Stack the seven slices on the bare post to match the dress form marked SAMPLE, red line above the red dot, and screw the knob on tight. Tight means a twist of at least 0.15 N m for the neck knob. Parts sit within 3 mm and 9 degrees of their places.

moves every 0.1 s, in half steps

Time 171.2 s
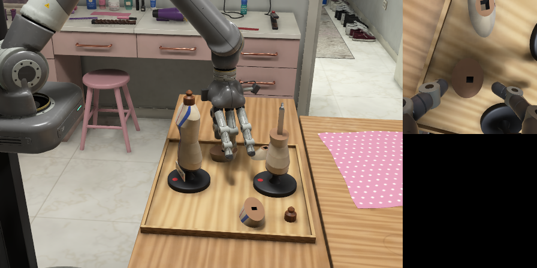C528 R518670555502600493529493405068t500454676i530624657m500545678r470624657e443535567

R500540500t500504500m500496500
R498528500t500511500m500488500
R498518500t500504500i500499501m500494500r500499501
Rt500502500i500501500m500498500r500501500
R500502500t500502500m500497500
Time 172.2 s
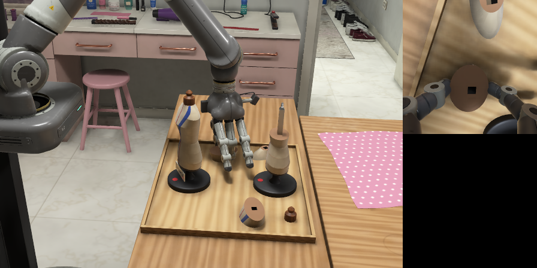C528 R518677555503600493529493405050t500462675i530617663m500535677r470617663e447538568

Ri500492506r500492506
R500496498i500492505r500492505
R500482498i500492505r500492505
R498462500500496500500i500492505m500477494r500492505
R498438504500490500500i500492505r500492505
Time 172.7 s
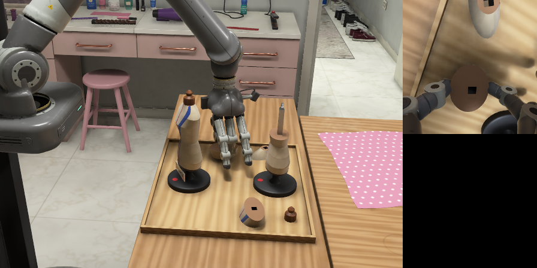C528 R518674554503600493530493405049t500462676i530606671m500535678r470606671e445536567

R498418504500482500500
R500404500500472502500
R500398494500464502500
R506398486498464502500
R512398476498466504500
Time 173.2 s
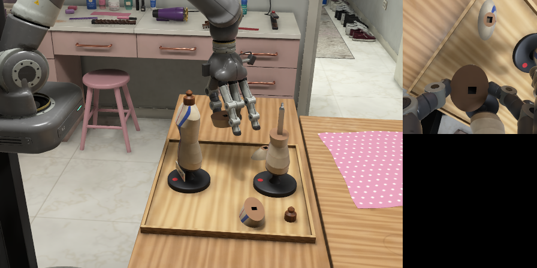C528 R518646554505600494555493417049t500462676i530599675m500535678r470599675e431525559

R518402464498470504500
R524404454498474504500
R530412448498474504500
R540422442498472502500
R552436436498466502500
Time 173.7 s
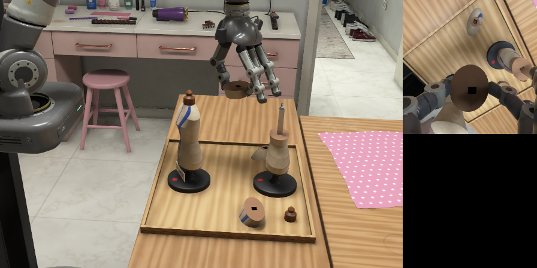C528 R526621541504600494576493435049t500462676i530599675m500535678r470599675e429522550

R560452434500458502500
R568472436500452500500
R568486440502450498500e556528482
R560494448502452498500
R552498458502458498500
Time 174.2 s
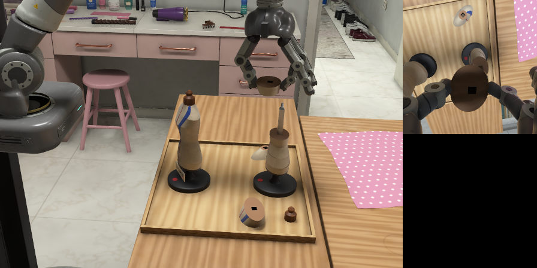C528 R543613524506600497597494475049t500462676i530599675m500535678r470599675e443529545

R538500470502468498500
R526500480502476498500
R512500490
R502500498500498498500
hold
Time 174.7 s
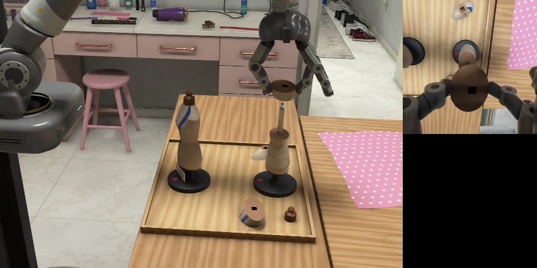C528 R549613519507600500600493493049t500462676i530599675m500535678r470599675e449533541

hold
R500512500
R498526500
R498530502
R500526502
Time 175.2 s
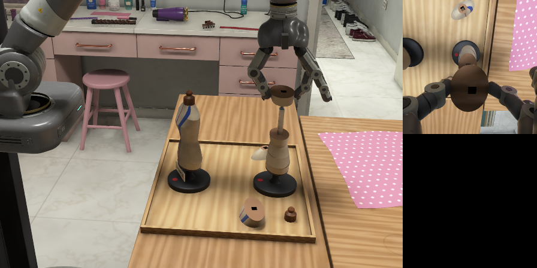C528 R549617519507600500599493493049t500462676i530599675m500535678r470599675e449533541

R500526500
R500526500
R500526500
R500530500500498500500
R498540500
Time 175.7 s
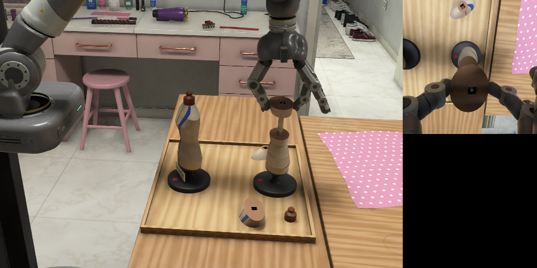C528 R549625520507600500600493493049t500463676i530599675m500535678r470599675e451534541

R500550500
R500554500
R500550500
R500534498500500498500
R500520500
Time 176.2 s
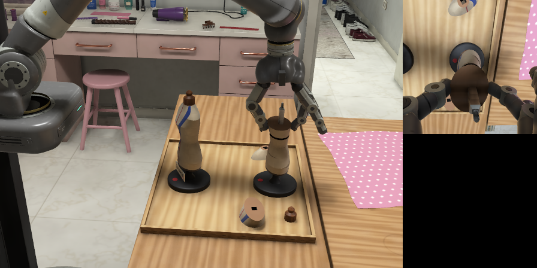C528 R549639520507600500600493494049t500462676i530599675m500535678r470599675e454536541

R500508500
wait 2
Rt500507499m500489498
R500500500t500501500m500499500
Rt500499500m500501500
Rt500497500m500502500
Rt500496500m500503500
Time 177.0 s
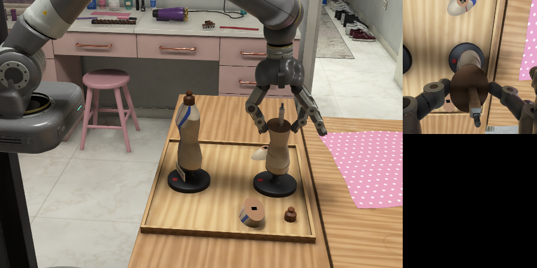C528 R549639520508600500599492494054t500460676i530599675m500538678r470599675e454537542

Rt500492500i500507496m500508500r500507496
Rt500492500i500514491m500508500r500514491
R498488498i500519488r500515491
R496474492500500502500i500517488r500514490
R490482474500500504500i500512491r500513490
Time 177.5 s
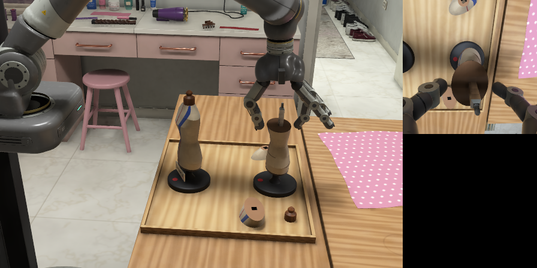C528 R549637519507600500600493494070t500452676i530617663m500545678r470614666e453536541

R484506452500500506500i500507494
R478528436502500510500r500506495
R472540430502500510500t500503500i500502498m500498500r500503497
R468546430500500510500t500505500m500495500
R468550434500500510500t500505500r500501499
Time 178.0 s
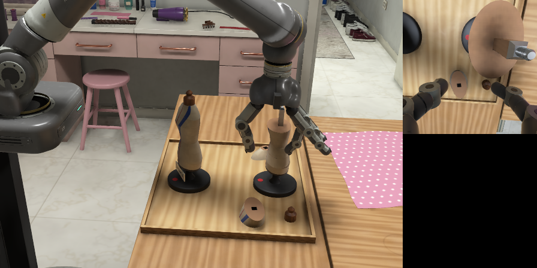C528 R541645500498600500600502494065t500455676i530622660m500543678r470622659e456539534

R470556436500500508500t500503500m500496500
R472558438500500508500m500499500
R474558448500500508500t500504499i500502498m500494499r500502498e524528482
R482554460500500506500t500501500i500504496m500499500r500503497
R490546478i500504496
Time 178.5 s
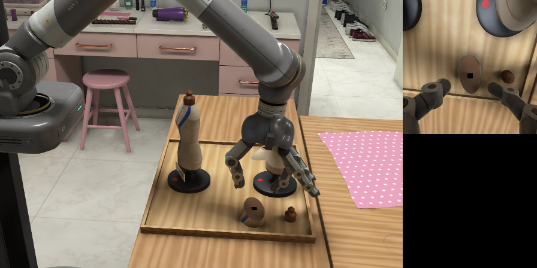C528 R534661486491600501599509494057t500458676i530621660m500539678r470622659e463546527

R494534488
R496520496i500505496
hold
Ri500502498
hold
